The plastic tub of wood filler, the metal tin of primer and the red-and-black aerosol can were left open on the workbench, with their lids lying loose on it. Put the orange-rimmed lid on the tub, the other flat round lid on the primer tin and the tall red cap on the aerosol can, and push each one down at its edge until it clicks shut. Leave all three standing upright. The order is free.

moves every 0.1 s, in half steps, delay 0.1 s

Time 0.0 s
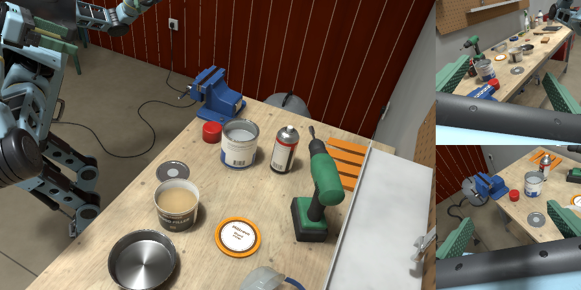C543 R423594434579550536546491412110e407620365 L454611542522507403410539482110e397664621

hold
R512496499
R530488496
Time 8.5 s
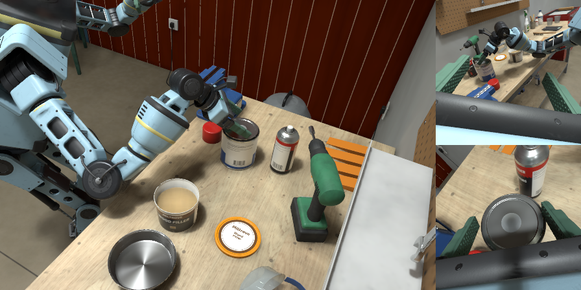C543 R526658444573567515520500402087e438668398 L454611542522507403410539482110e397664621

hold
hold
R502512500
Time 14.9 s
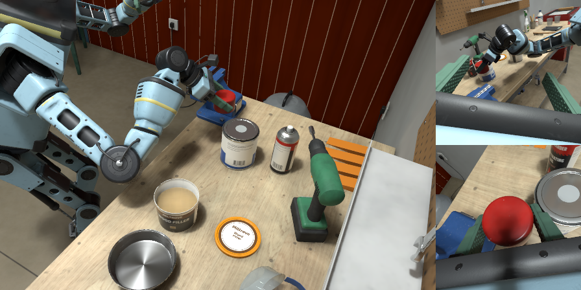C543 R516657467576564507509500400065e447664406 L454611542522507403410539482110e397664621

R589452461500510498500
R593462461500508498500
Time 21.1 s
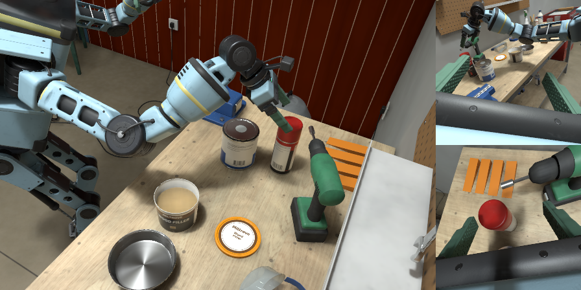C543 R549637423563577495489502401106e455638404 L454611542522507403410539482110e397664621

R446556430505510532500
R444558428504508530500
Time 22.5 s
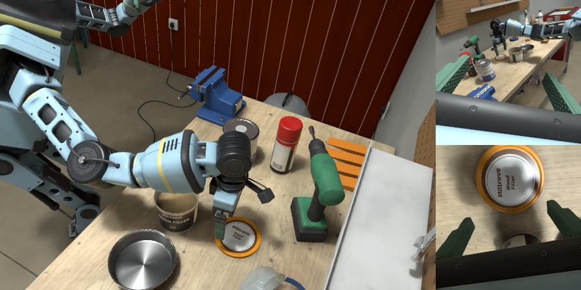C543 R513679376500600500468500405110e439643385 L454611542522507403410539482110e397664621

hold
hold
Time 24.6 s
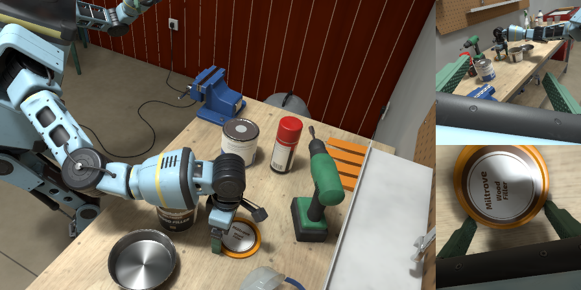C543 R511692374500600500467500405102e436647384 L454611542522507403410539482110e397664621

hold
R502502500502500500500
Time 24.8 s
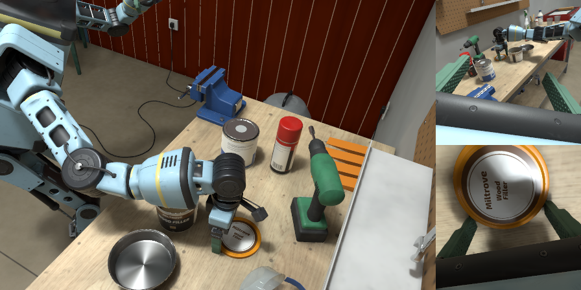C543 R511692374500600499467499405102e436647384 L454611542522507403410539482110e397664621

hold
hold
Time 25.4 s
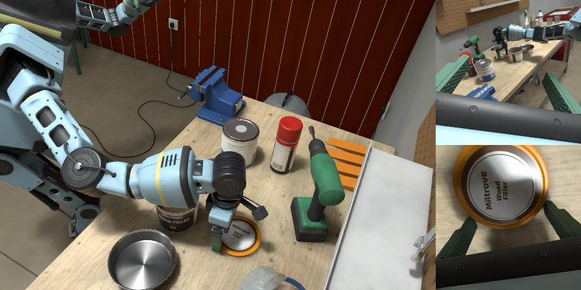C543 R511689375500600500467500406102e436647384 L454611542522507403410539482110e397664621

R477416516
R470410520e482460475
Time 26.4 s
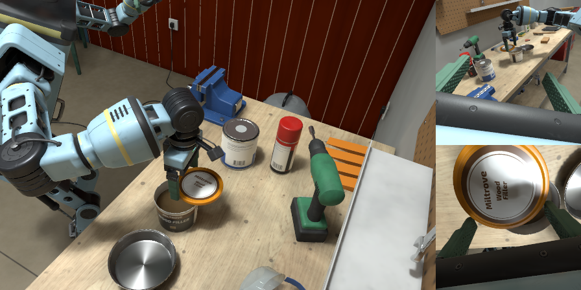C543 R486664393500600499466499406102e416626368 L454611542522507403410539482110e397664621

hold
hold
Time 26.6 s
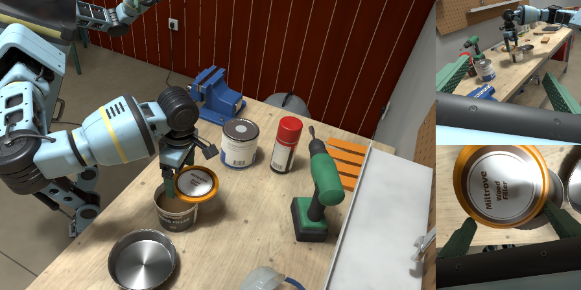C543 R484665394500600500466500406102e413623367 L454611542522507403410539482110e397664621

R500500500
R496500500
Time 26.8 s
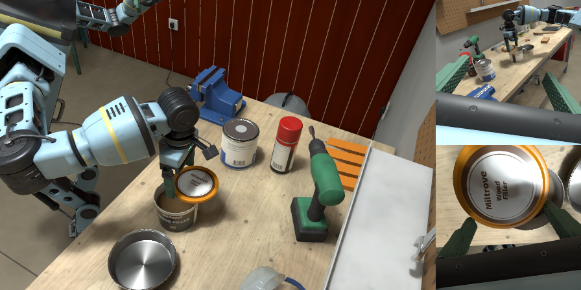C543 R484665394500600500466500406102e413623367 L454611542522507403410539482110e397664621

R486500495
R473504488
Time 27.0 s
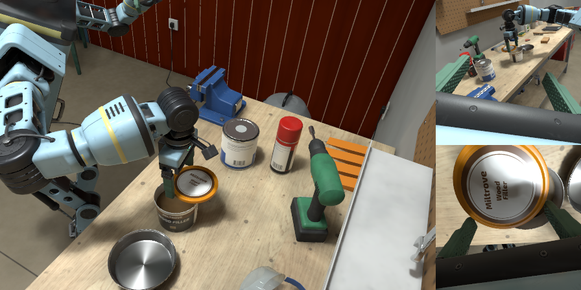C543 R483665394500600500466500406102e413623367 L454611542522507403410539482110e397664621

R463506483500502500500
R458508481
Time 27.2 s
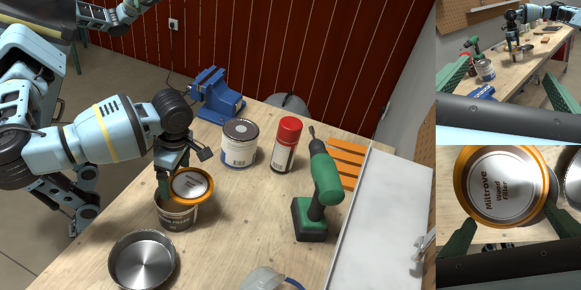C543 R480665392500600500466500406102e409619366 L454611542522507403410539482110e397664621

R465510485
R475510488
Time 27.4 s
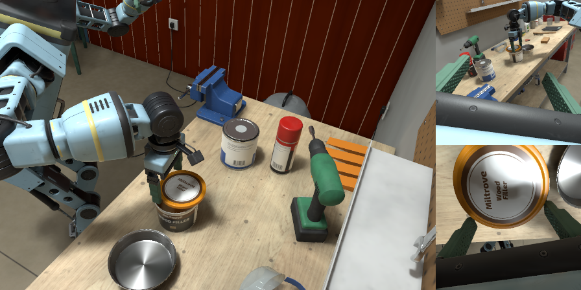C543 R475666390500600500465500406102e404613365 L454611542522507403410539482110e397664621

R487506493
R496502496
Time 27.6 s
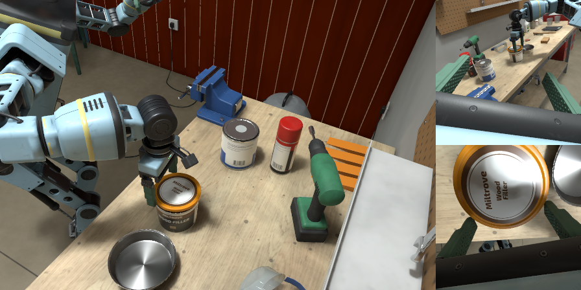C543 R473667389500600500465500406102e400609365 L454611542522507403410539482110e397664621

hold
hold
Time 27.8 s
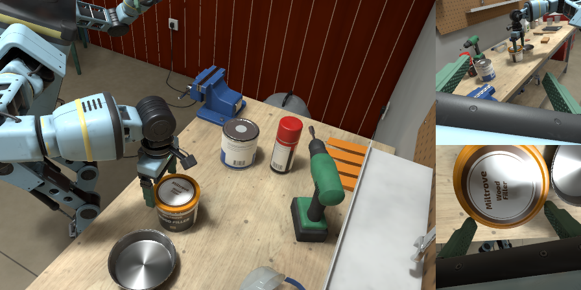C543 R473667389500600500465500406102e400608365 L454611542522507403410539482110e397664621

R498504502498500494500
R498510502495500488500
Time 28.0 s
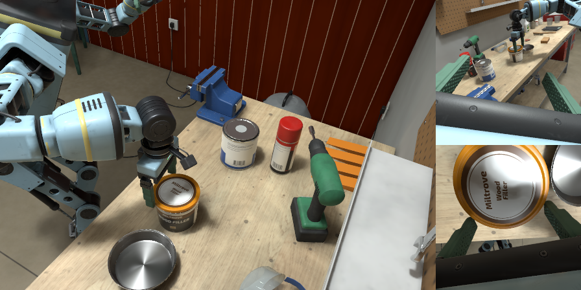C543 R473667389500600500465500406101e400608365 L454611542522507403410539482110e397664621

R496510502495500486500
R496508502495500486500
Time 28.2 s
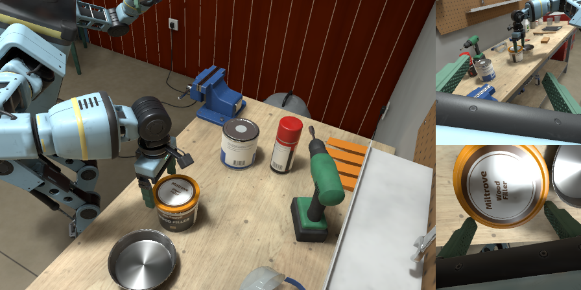C543 R472668389505600498465500406101e398607365 L454611542522507403410539482110e397664621

R502506500
R508504497
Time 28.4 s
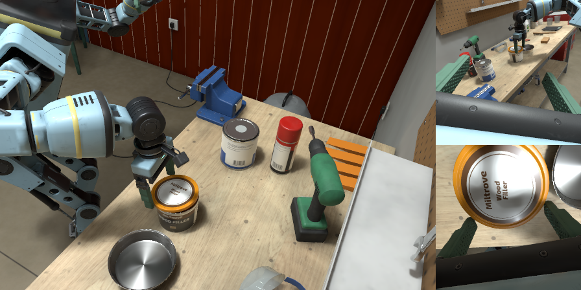C543 R472669390509600496465500406101e395605365 L454611542522507403410539482110e397664621

R508504497505500512500
R502504500510500521509
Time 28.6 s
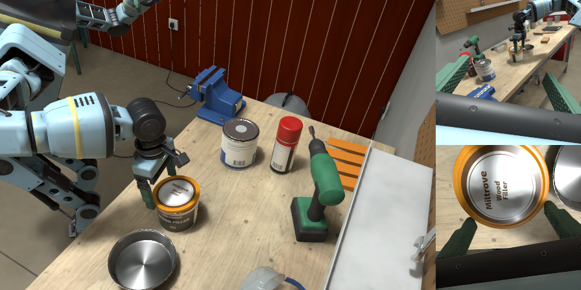C543 R473670389509600496465500406101e395605365 L454611542522507403410539482110e397664621

R500502502507500515500
hold
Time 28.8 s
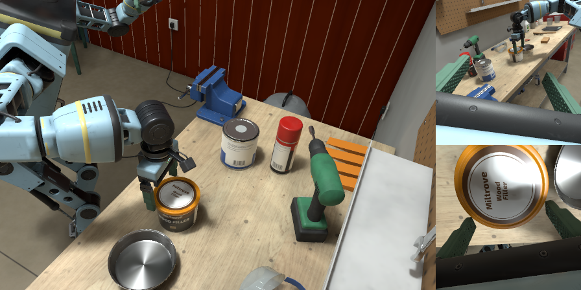C543 R473670389501600500465501406110e399608365 L454611542522507403410539482110e397664621

hold
R498496500
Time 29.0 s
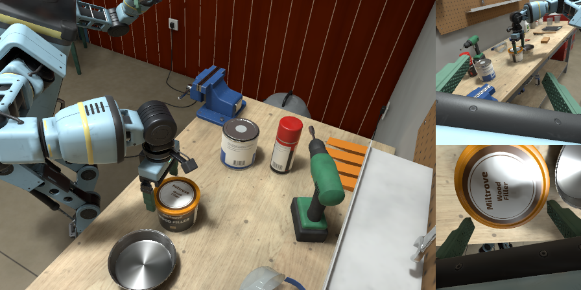C543 R473670390500600501465501406110e400609365 L454611542522507403410539482110e397664621

R500482498
R504470498500500500497
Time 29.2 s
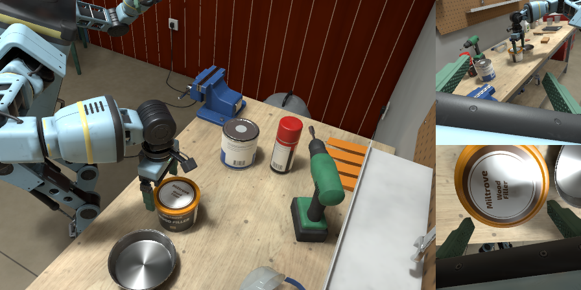C543 R473669390500600500465500406110e400609365 L454611542522507403410539482110e397664621

R517476493
R533492487500500500497
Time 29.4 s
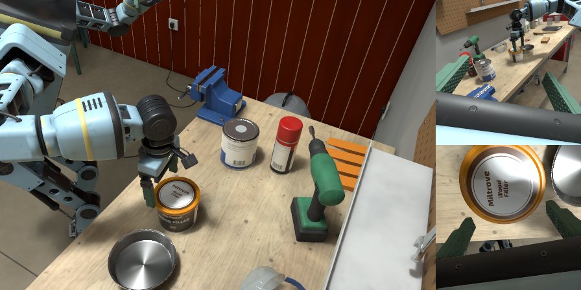C543 R474666389500600500465500406107e400608365 L454611542522507403410539482110e397664621

R539500485
R535502485500500500497
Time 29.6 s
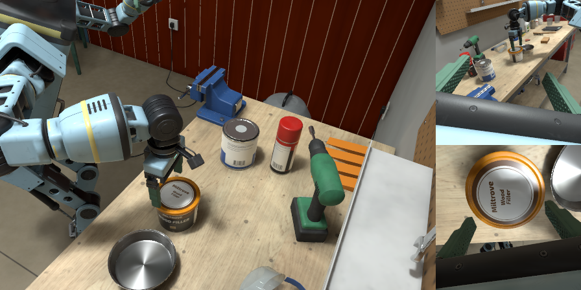C543 R478665388500600501465501406104e403611365 L454611542522507403410539482110e397664621

R521500490
R508500497498500500497
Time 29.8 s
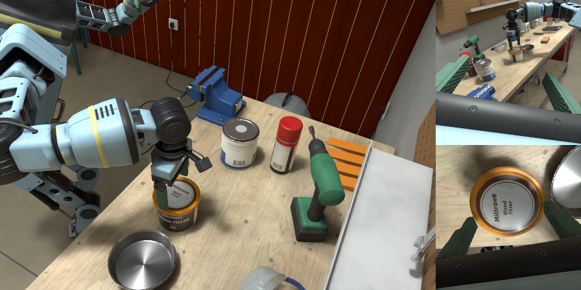C543 R481666386500600501465501406101e406615366 L454611542522507403410539482110e397664621

hold
R498500500500500500497
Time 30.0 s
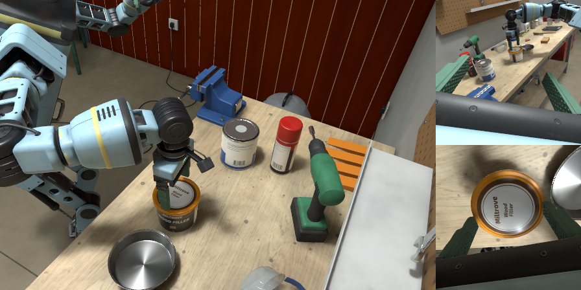C543 R482665386500600500465500406098e407616366 L454611542522507403410539482110e397664621

hold
hold
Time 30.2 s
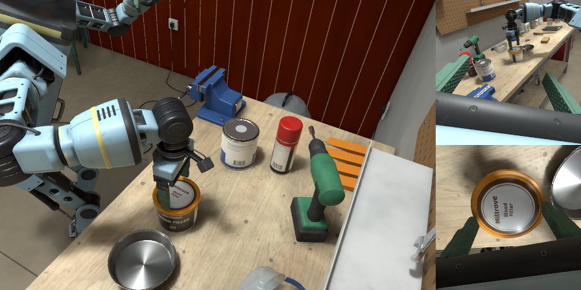C543 R482665386500600500465500406095e407616366 L454611542522507403410539482110e397664621

R502510500
R502520500
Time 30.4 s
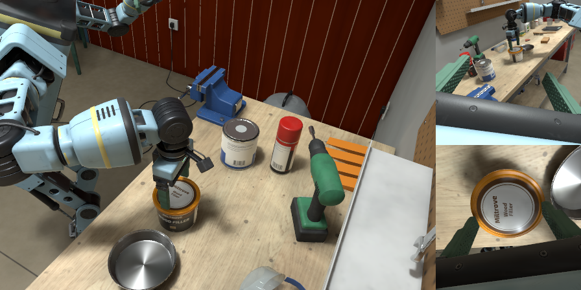C543 R481666386500600500465500406095e407616366 L454611542522507403410539482110e397664621

R502524500
R502520500
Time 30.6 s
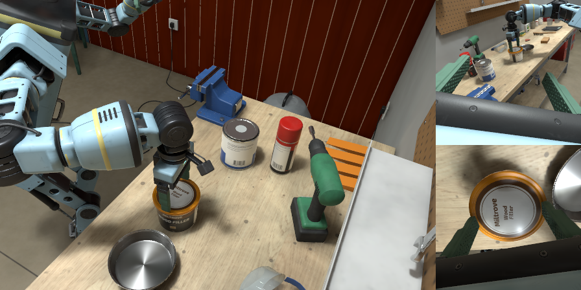C543 R482668386500600500465500406095e407616366 L454611542522507403410539482110e397664621

R500520500
R500526500
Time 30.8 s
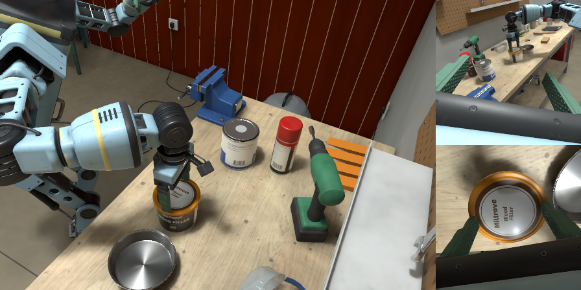C543 R482668386501600500465500406095e407616366 L454611542522507403410539482110e397664621

R500528500
hold
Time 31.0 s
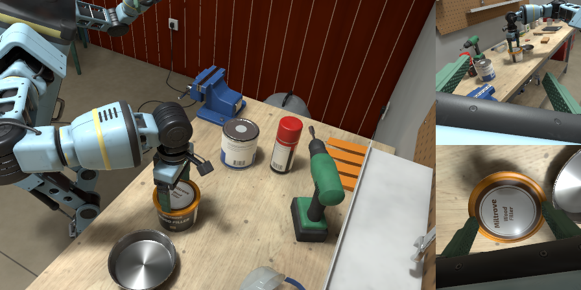C543 R482669386501600499465499406095e407616366 L454611542522507403410539482110e397664621

hold
R500504500
R500482500504498500515
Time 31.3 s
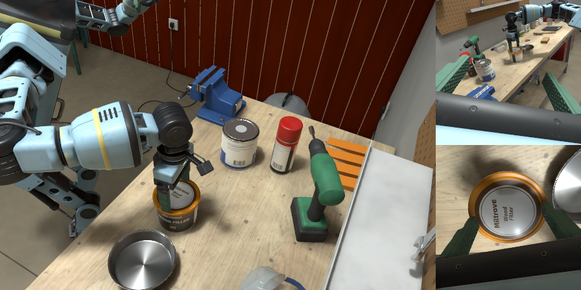C543 R482669386501600499465499406095e407616366 L454611542522507403410539482110e397664621

R498454502502498494500
R494434504497500486500
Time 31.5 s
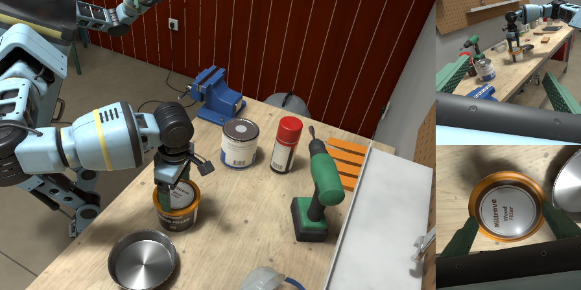C543 R482668386500600500465499406102e407616366 L454612542522507403410539482110e397665621

R494438504492502477500
R496448502490502471500
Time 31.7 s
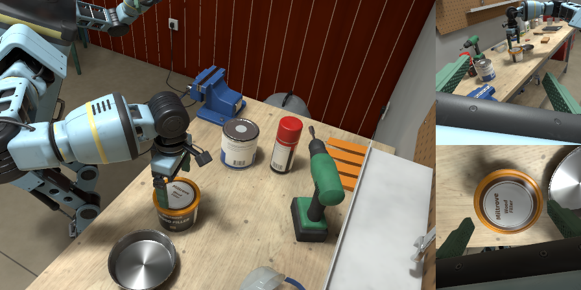C543 R481660386505600498466500406110e405613366 L454611542522507403410539482110e397664621

R496452504488500469500
R494452504488500469500
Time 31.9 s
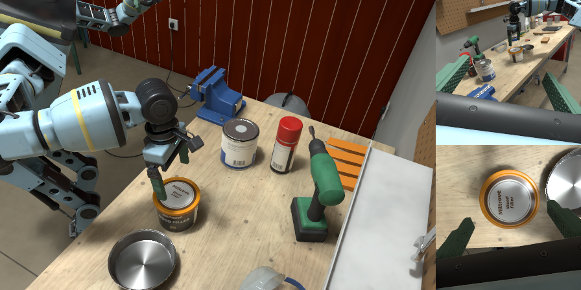C543 R481655387516599494465500406110e399607365 L454611542522507403410539482110e397664621

R494462504492500475500
R496474502495500482500e470490500
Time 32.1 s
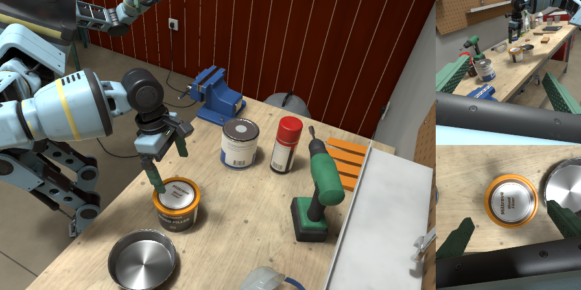C543 R481649387527596489465499406110e394603366 L454611542522507403410539482110e397664621

R500488502
R500498500500500498500
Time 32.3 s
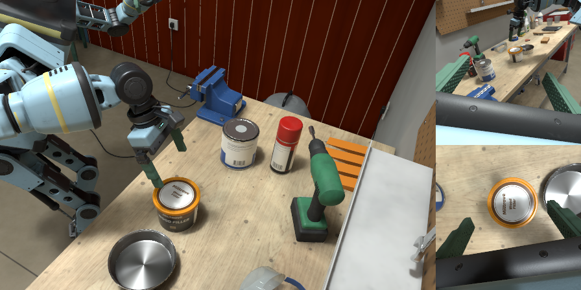C543 R480646388534593487465500406110e390602366 L454611542522507403410539482110e397664621

R500500500
hold
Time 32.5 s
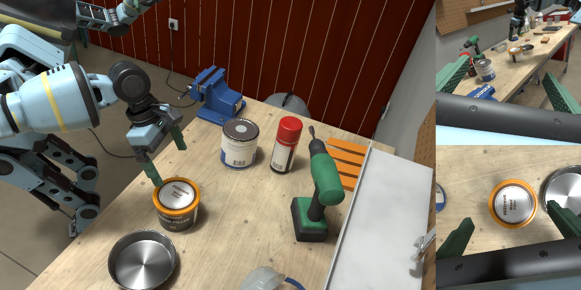C543 R480646388535593487465500406110e389602366 L454611542522507403410539482110e397664621

hold
hold
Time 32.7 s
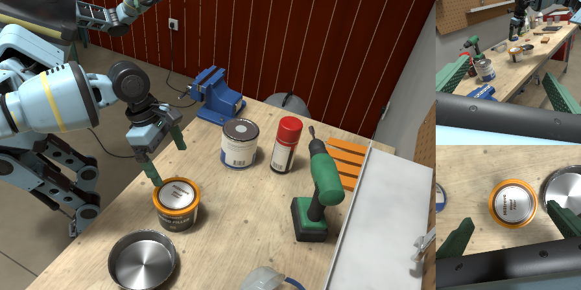C543 R480645388535593487465500406110e389602366 L454611542522507403410539482110e397664621

hold
hold
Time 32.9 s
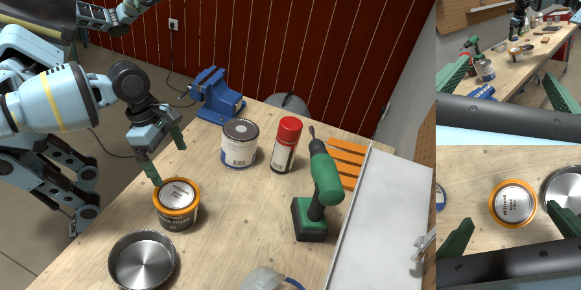C543 R480646388535593487465500406110e389602366 L454611542522507403410539482110e397664621

hold
hold
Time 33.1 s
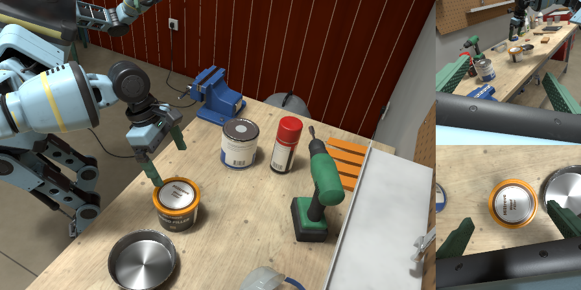C543 R480646388535593487465500406110e389602366 L454611542522507403410539482110e397664621

hold
hold
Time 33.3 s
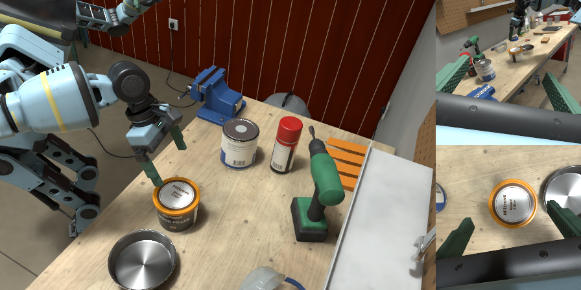C543 R480646388535593487465500406110e389602366 L454611542522507403410539482110e397664621

done
